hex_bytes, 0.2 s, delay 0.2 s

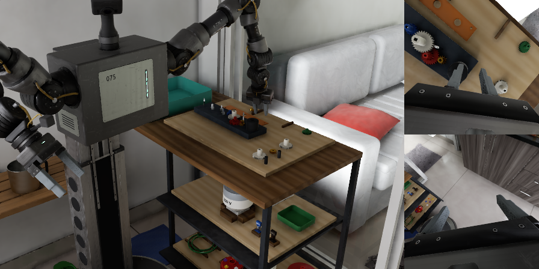R -312 576 935, 68 71 -18, -11 -15 -98, 110. L 267 809 1907, 14 94 30, 90 0 -44, 38. Base. Camera 943, 0 44 90, 100 0 0

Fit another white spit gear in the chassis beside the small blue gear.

80080080080080080000077A9F08357737E39A3A87800800800
